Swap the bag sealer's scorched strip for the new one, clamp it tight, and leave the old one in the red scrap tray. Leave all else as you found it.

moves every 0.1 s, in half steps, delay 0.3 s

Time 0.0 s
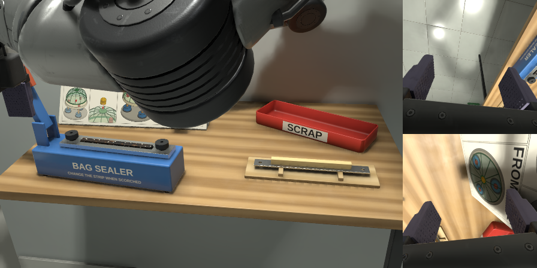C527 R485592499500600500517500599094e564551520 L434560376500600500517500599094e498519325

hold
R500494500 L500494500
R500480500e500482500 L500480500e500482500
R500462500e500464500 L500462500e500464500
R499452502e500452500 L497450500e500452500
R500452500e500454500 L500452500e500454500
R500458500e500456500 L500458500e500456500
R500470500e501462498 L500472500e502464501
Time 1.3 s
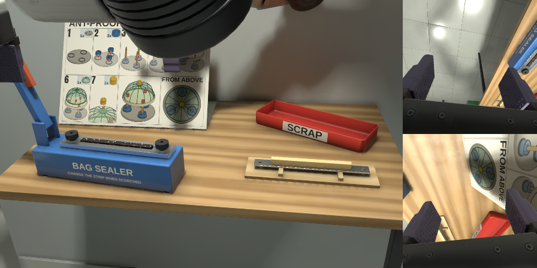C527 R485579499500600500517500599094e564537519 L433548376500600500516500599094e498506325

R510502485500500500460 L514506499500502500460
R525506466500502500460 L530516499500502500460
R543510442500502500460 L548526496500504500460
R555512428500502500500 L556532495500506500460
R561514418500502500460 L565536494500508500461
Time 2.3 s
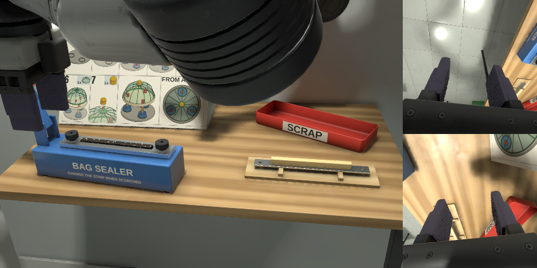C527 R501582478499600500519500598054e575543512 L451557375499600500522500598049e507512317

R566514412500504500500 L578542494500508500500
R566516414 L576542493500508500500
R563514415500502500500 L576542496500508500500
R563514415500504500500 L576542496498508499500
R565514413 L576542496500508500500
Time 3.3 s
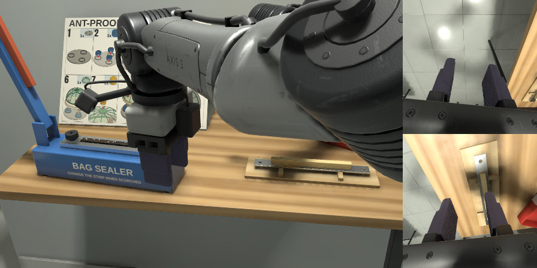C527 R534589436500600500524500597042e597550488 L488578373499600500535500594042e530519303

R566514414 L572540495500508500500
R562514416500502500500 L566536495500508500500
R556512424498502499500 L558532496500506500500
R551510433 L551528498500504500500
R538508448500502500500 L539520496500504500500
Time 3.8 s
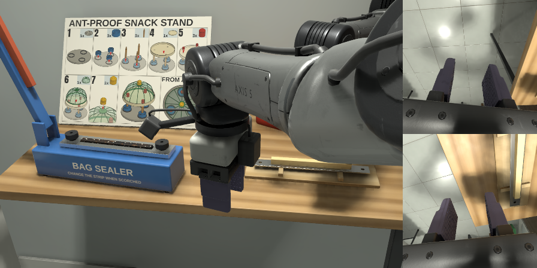C527 R552593413500600500527500596042e606549475 L509589372500600500542500591042e539520300

R525506466 L528514497
R511502483 L514508499
R504500495
hold
hold
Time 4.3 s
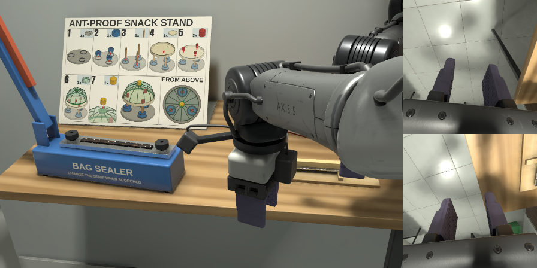C527 R562596399500600501528499596042e611547465 L520595371500600500545500589042e545522298

B501500498
B506500490
B512500479
B519500467
B526500457
B532501447
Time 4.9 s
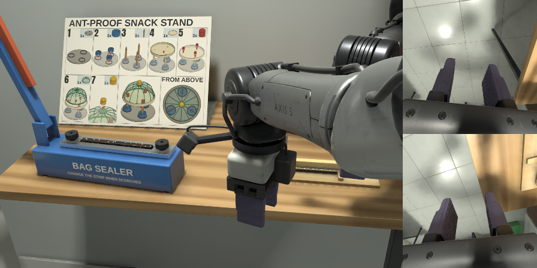C527 R562596399500600500529500596042e611547464 L520595372500600500546500589042e544522299

B537503439
B542505431
B546507425
B549511420
B551514417
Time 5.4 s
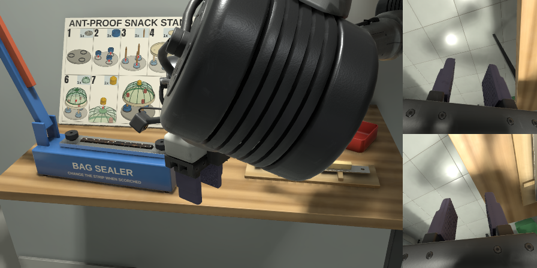C527 R546596406500600500544500590042e605547462 L499595386500600500560500580042e512522310

B551517417
B549520417
B546522419
B543523421
B538524427
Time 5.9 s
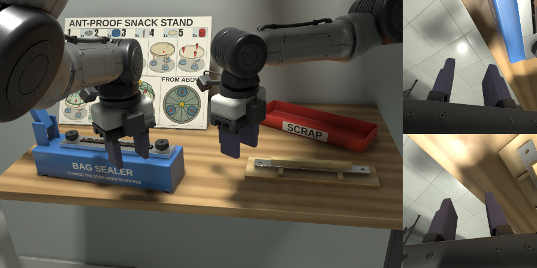C527 R517595419500600500568500574042e590547456 L467595413500600500580500560042e457522337

B533524433
B528522442
B522519451
B516516461
B511512471
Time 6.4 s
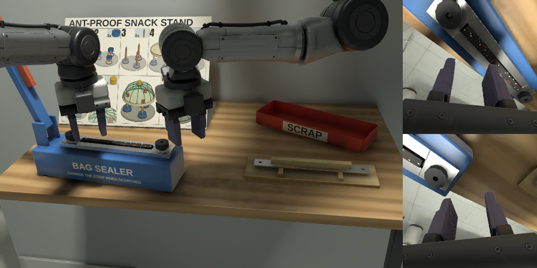C527 R490595433500600500586500551042e572547448 L441595442500600500594500534042e413522369

B507507483
hold
hold
hold
hold
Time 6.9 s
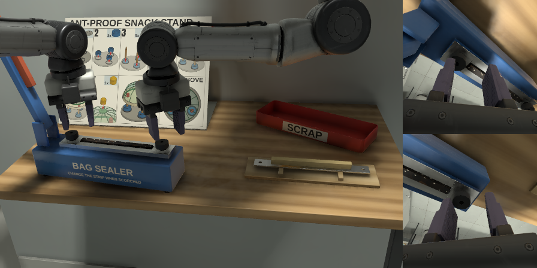C527 R482595438500600500591500541042e564547444 L433595453500600500597500524042e395522386

hold
hold
R495500497500496500500 L496500499500506500500
R491502495500494500500 L491500497500512500500
R489502494500492500500 L485500496500520500500
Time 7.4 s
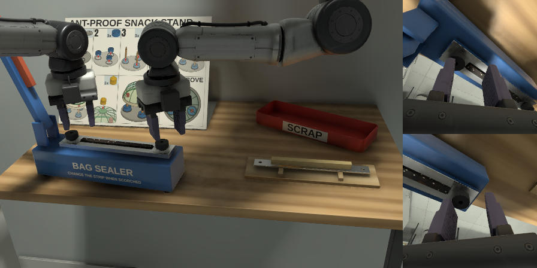C527 R482596438500600500591500541042e564547444 L434595453500600500597500524042e395522386

R489506494500492500500 L483502495500526500500
R491510495500494500500 L483504497500526500500
R493512495500496500495 L483506497500524500495
R495514497500496500500 L487512496500518500500
R498516498 L493520497500510500500
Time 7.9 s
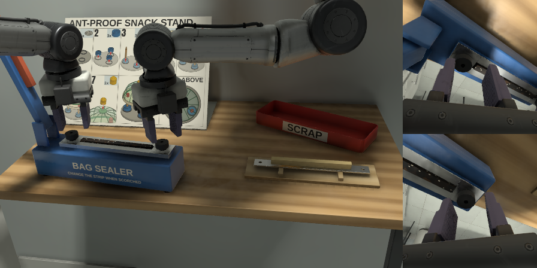C527 R480596437500600500589500546042e562547444 L431595452500600500600500509042e393520386

R498516500 L498524500500504500500
R500514500 L500522502
R500508500 L500514500
hold
hold
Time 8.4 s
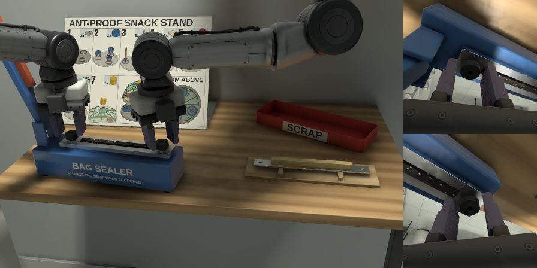C527 R479600436500600500588500548037e560547445 L429600451500600500600500498037e392519386

R500500500500500500481 L500500500500500500481
hold
hold
hold
hold
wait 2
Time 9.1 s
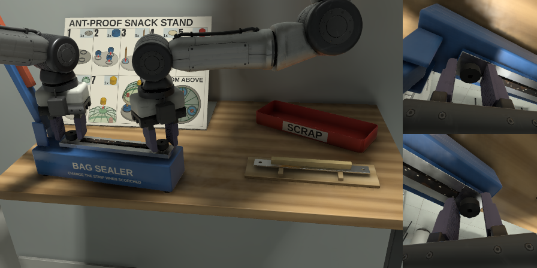C527 R479601436500600500588500548034e560547445 L429601451500600500600500498037e392520387

hold
R500500500500484500500 L498500500500484500500
R500500500500464500500 L498500500500464500500
R500500500500440500500 L498500500500440500500
R500500500500422500500e492514562 L498500500500424500490
R500500500500406500500 L498500500500406500500
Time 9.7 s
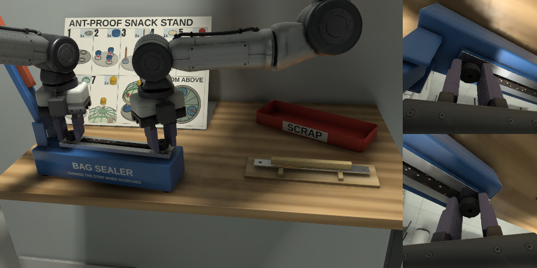C527 R479601436500600500587500549027e560547446 L429601451500600500600500498026e393520386

R500500500500394500500 L498500500500394500500
R500500500500388500500 L498500500500390500500e538522475
R500500500500386500500 L498500500500390500500
R500500500500388500500 L498500500500390500500
R500500500500388500500e461494582 L498500500500388500500
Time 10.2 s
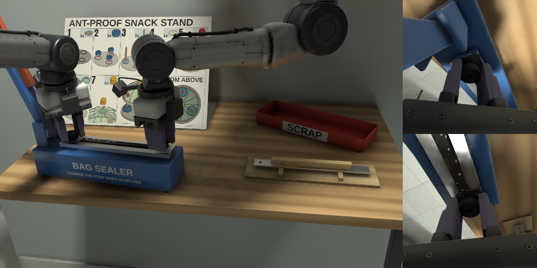C527 R479601436500600500541500591027e557550461 L429601451500600500581500558025e400524381

R500500500500388500500 L498500500500388500500
R500500500500386498500 L498500500500388500500
R500500500500388498500 L498500500500390500500e570530480
R500500500500388500500 L498498500500390500500
R500500500500388500500 L498498500500390500500
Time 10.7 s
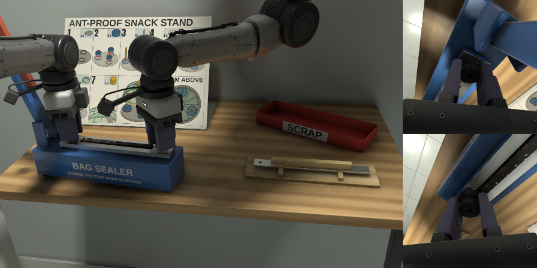C527 R479601436500600500445500584027e547550481 L429601451500600500496500600025e413531374

R500500502500394498510 L498498502500396500510
R500500502500432500507 L498498500500432500509e579522501
R500500502500480500500 L498500500500482500500e549512502
R498500500500542500500 L498500500500542500500
R498500500500588500500 L500500502500588500500
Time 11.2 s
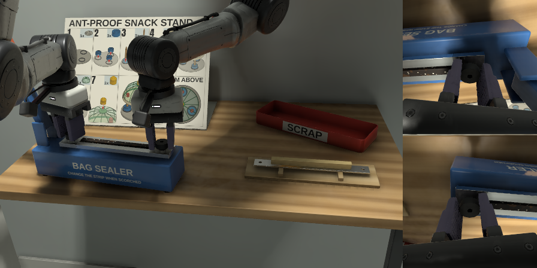C527 R479601436500600500400500491027e534544496 L429601451500600500411500545025e434539371

R498500500500612500500 L500498502500612500500
R500500500500616500500 L502498500500616500500
R502500500500616498500 L502500498500614500500
R500500500500614500500e544516434 L502500500500614500500
R498500500502614500500 L500500502500614498500
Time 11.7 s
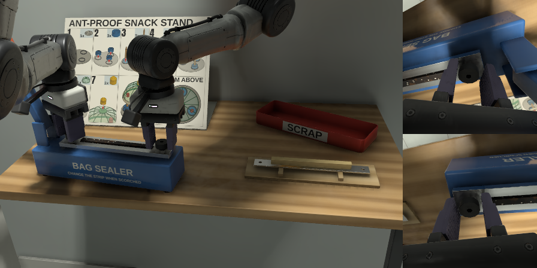C527 R479601436500600500404500528034e540547490 L428601451500600500434500575034e430538371

R498500500502614500500 L498500500500614498500
R500500498500614500500 L500500498500614500500
R502500500500614500500 L502500500500614500500e440468530
R500500500502614500500e526494423 L502500502500614500500
R500500500502614500500 L498500500500614500500
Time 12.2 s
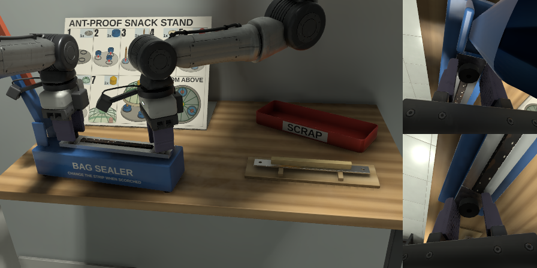C527 R479601436501600500474500597034e552551473 L428601451500600500529500596034e410530376

R500500498502614502500 L500500498500614500500
R500498498500614502500 L500500500500614500500
R500498500500614500500e507478418 L500500502500614500500
R498500500500614500500 L498500500500614500500
R500500500502614500500 L500500500498614500500
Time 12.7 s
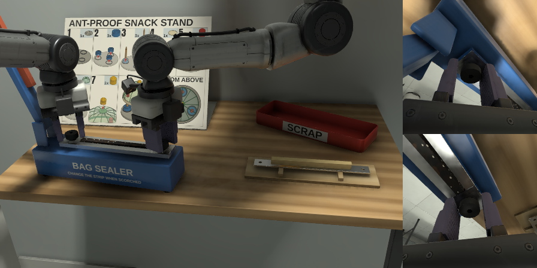C527 R479601436500600500569500573034e559549452 L429601451500600501597500525034e397522383

R502500498502606500487e497480448 L500500500498606500487
R500500500502568500500e500494486 L502498500500570500500
R499500504502520500500 L500498502500522500500
R500500500500460500500 L500500500500460500500
R500500498498414500500e505526564 L500500500500412500500
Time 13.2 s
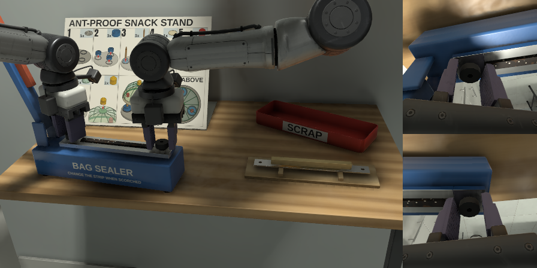C527 R479601436500600500599499490034e560542432 L429601451500600500579500439034e389517391

R500500500498388500500 L500500500500388500500
R500498500500384500500 L500500500500384500491
R500498500500384500492e490522589 L500500500500384500500
R500498500500384500500 L500500500500386500500
R500498500498384500500 L500500500500386500500e534520474
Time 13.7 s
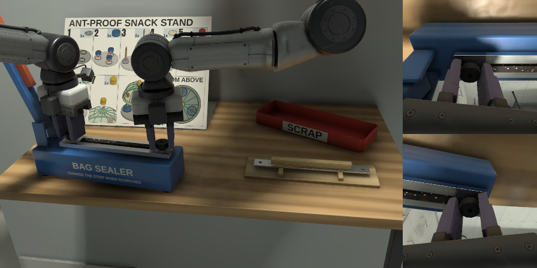C527 R479601436500600500598500519026e560547442 L429601451500600500593500464027e392519387

R498498500500384500504 L500500500500384500500
R498498500500384500500 L500500500500384500500
R498498500500384500500e463500585 L500500500500386500500
R498498500500384500500 L500500500500386500500
R498498500500386500500 L500500500500386500500
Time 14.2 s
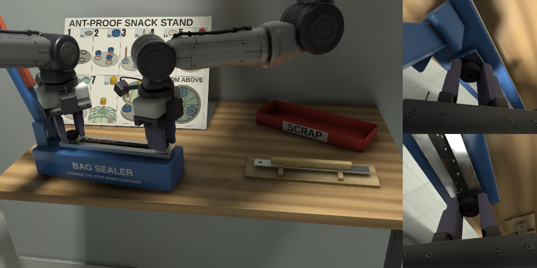C527 R479601436500600500535500594025e556550464 L429601451500600500579500561027e401525380

R498498500500386500500 L500500500500384500500
R498498500498384500500 L500500500500384500500e574530480
R498498500498384500500 L500500500500386500500
R498498500500384500500 L500500500500386500500
R498498500500384500500 L500500500500386500500e594532494
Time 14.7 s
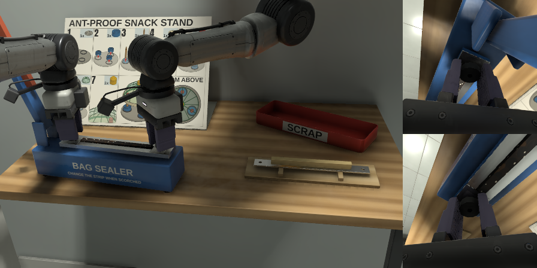C527 R479601436500600500439500579025e546549483 L429601451500600500490500599027e417533373

R500498500500392500510 L500500500500394500510
R500498500500430500509 L500500500500432500508
R500498500500480500500 L500500500500480500500
R498498498500540500500e516508487 L500500500500542500500
R498500498500588500500 L500500500500588500500
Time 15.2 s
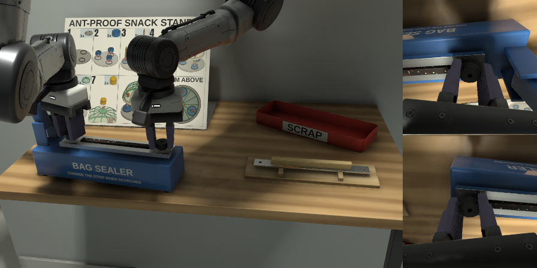C527 R479601436500600500400500500025e531543498 L429600451500600500415500553027e439540371

R498500498500610500500 L498500498500610500500e397468501
R502500500502614500500 L500500500500616500500
R500500500502614500500 L500500500500616500500
R500502500500614500500 L500500500500614500500
R500502500500614500500 L500500500500612498500
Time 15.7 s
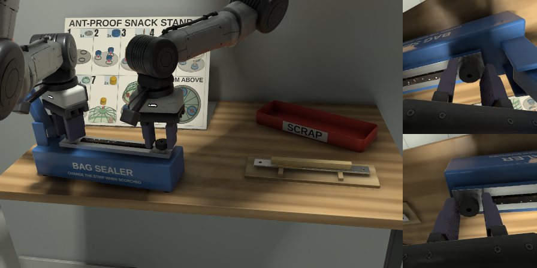C527 R479601436501600500404501529034e537545494 L429601451500600500434500575035e430537371

R500500500502614500500 L500500500500614498500e427466526
R500500500502614500500 L498500500500614500500
R500498500502614502500e535504427 L498500500500614500500
R502500498500614502500 L500498500500614500500
R500500500500614500500 L502498500500614498500
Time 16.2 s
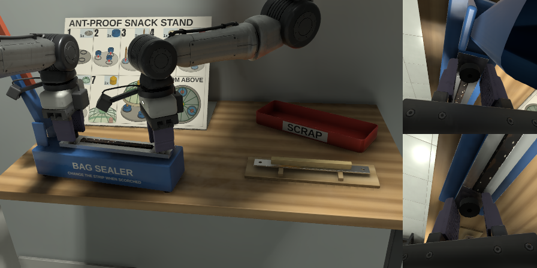C527 R479601436501600500474501597034e550550476 L429601451500600500529500596035e409529376

R500500498500614500500 L500500500500614500500
R500500500502614500500e517486418 L500500500500614500500
R500500500502614500500 L500500502500614500500
R498500500502614500500 L500500500500614500500
R500498498500614500500e502474416 L500500500500614500500
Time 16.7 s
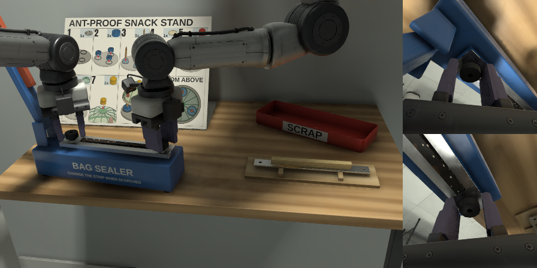C527 R479601436500600499569500572034e558550455 L429601451500600500597500525035e396522383

R500498498500606500487 L500500498500606500487
R500500502502568500500 L500498502500570500500
R500500500502526500500 L500500500500528500500
hold
R500500500500500502500 L500500502500500500500
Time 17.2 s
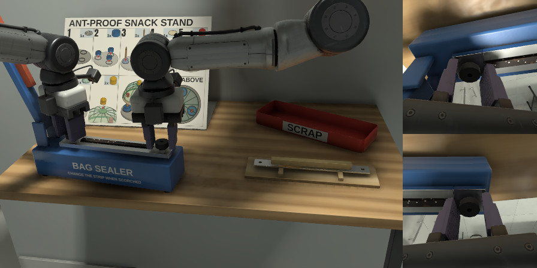C527 R479601436501600499598499481034e560544434 L429601451500600501574500432035e389517390

hold
R500500500500500500500
L500500502500500500491
R500500500500500500490
hold
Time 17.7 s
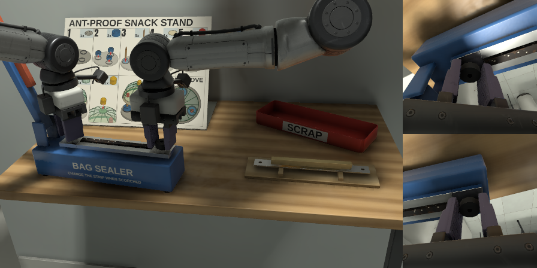C527 R479601436500600500595500469027e560543432 L429601451500600500564500423027e388516391

hold
R500500500500454500500 L500498502500454500500
R500500500500410500500e506526570 L500498502500410500500e517512481
R500500500500386500500 L500498502500386498500
R500498500500384500500 L500498502500384498500
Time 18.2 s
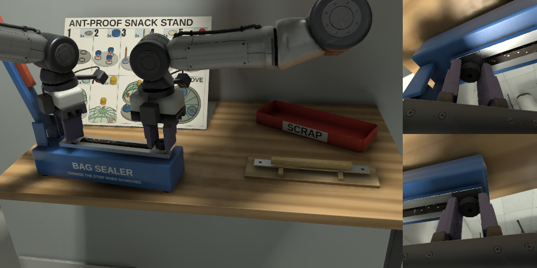C527 R479601436500600500596500471027e560543432 L429601451500600501566501425027e388516391

R500498500500384500500 L500498502500384498500
R500498500500386500500e484518588 L500498502500386500500
R500498500500386500500 L500498502500386500500
R500498500500386500500 L498498502500386500500
R500498500500386500500 L498498502500384500500
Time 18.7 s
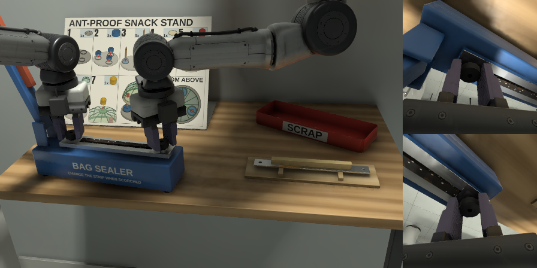C527 R479601436500600500582500557026e559549451 L429601451500600500600500504027e394521385

R500498500500386500500e463498583 L498498502502384500500e546524472
R500498500500386500500 L498498502502384500500
R500498500500386498500 L498498502500386500500
R500498500500386498500 L498498500500386500500
R500498500500386500500 L498498500500386500500
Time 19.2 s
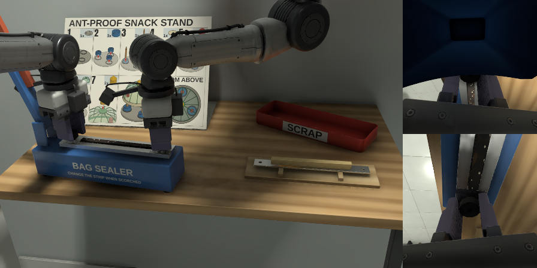C527 R479601436500600500485500599026e552551473 L429601451500600500539500592027e406528377

R500498500500386500500 L498498500500386500500e578530481
R500498500500386500500 L498498500500386500500
R498498500500386500500 L498498500500386500500
R500498500500394500510 L498498500500392500510e591528499
R500498500500430498507 L498498498500430500508
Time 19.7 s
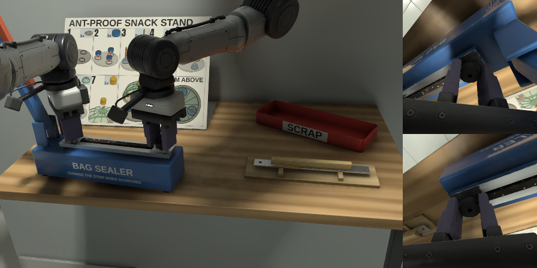C527 R479601436500600500408500539026e540547490 L429600451501600500443500582027e424536372

R500498500500480498500 L500498498500480502500
R498498498500542500500 L500498498500542500500
R498500498500588502500e543524464 L502500500500588500500
R498500498500610500500 L500500500500612500500
R498500500500614500500 L500500500500616500500e401466512
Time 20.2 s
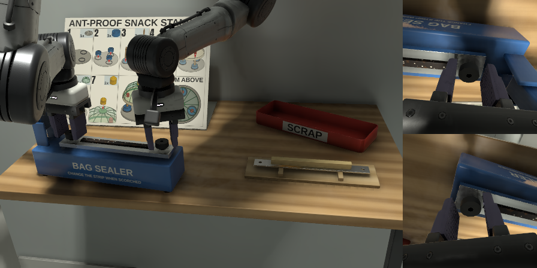C527 R479601437501600500402501480036e530542499 L428600451500600500406500535037e441541371

R500500500500614500500 L500500500500614500500
R500500500502614500500 L500500500500614500500
R500500500502614500500 L502500500500614498500
R500500500502614500500 L500500500500614498500
R500500500500614500500 L498500500500614500500e436468531
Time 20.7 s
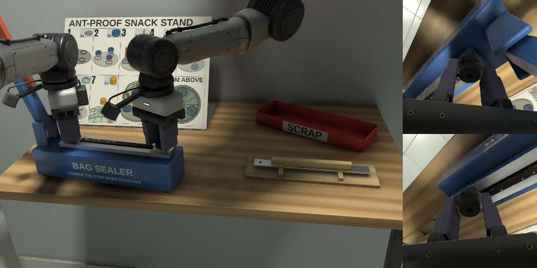C527 R479600436500600499423501564033e543548487 L429600451499600500469500595035e419534372

R500500500500614502500e535504427 L500500500500614500500
R500500500502614502500 L500500500500614500500
R500500500502614500500 L500500500500614500500
R500498498500614500500 L500500500500614500500
R500500500500614500500e517486418 L500500500500614500500
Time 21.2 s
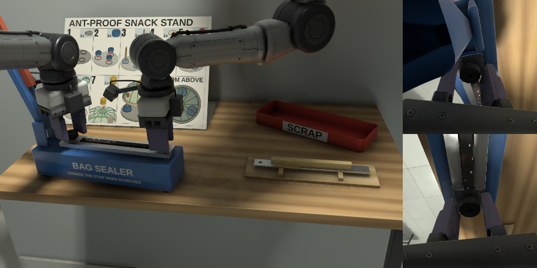C527 R479600436500600499514501599033e554551469 L429600451500600500565500576035e402526379

R500500500502614500500 L500500500500614500500
R500500500502614500500 L500498500500614500500
R500498498500614500500e502474416 L500498500500614500500
R500500500500608502487 L500500500500608500487
R500500502502570500500 L500500502500570500500
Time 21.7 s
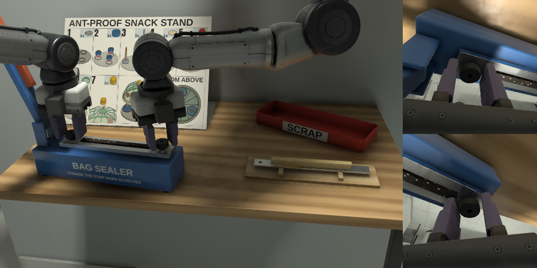C527 R479601436501600500595499530033e560548447 L429600451500600501597500475035e393520386

R500500498502520500500 L500500500500520500500
R498498500500458500500 L500500500500460500500
R500500502500412500500e505526568 L500500500500414500493
R500500502500390500500 L500500500500390500500
R500500500500384500500 L500500502500384500500e526518475
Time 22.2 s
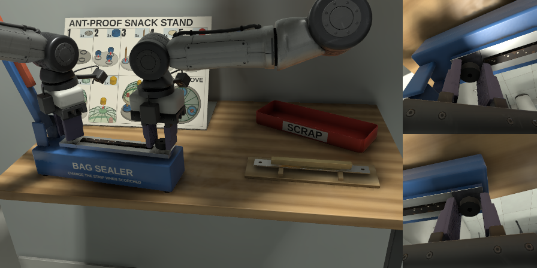C527 R479600436500600500596500473027e560543432 L429600451500600500568500427026e388516391

R500500500500384500500 L500500502500384500500
R500500500500382500494e485520592 L500500502500384500500
R500500500500384500500 L500500502500386500500
R498500500498384500500 L500500502500386500500
R498500500498384500500 L498500502500386500500
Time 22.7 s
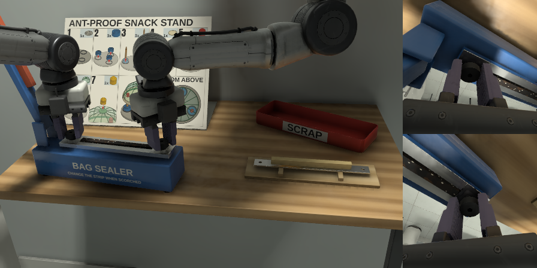C527 R479600436500600500577500564025e559548451 L429600451500600500599500515025e394520385

R498498500500384500500e463498585 L498500500500384500500
R498498500500386500500 L498500500502384500500
R498498500500386500500 L498500500502386500500e557526474
R498498500500386500500 L498498500502386500500
R498498500500384500500 L498498500502386500500
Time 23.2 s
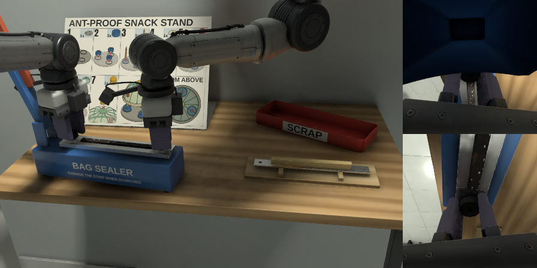C527 R479600436500600500485500599025e552551472 L429600451500600500540500592025e405527377

R498498500500384500500 L498498500500384500500
R498498500500386500500 L498498500500384500500e587532486
R498498500500386500500 L498498500500386500500
R500498500500392500510e438466553 L498498500500394500510
R500498500500430500509 L498498500500430500509
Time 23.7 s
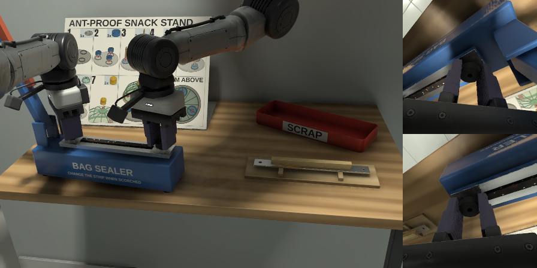C527 R479600436500600500408500539025e540547490 L429600451500600500443500582025e423535372

R500498500500480500500 L500498498500480500500
R500498500500542500500 L500500500500542500500e457488497
R498498500500588500500 L502502502500588500500
R500500498500610500500 L498500500500610500500
R500502498500614500500 L502500498500616498500e402466510
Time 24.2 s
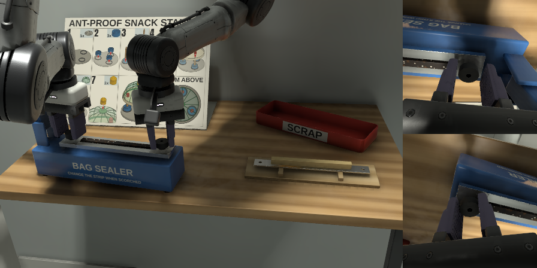C527 R479600436500600500401500483028e529541500 L429600451500600500407500538035e441541371

R502502500500614500500 L502500500500616498500
R500500502500614500500 L500500500500614500500
R500498500500614500500 L500500500500614500500
R500500498502614500500 L500500498500614500500
R500500500502614500500e536508427 L500498500500614498500
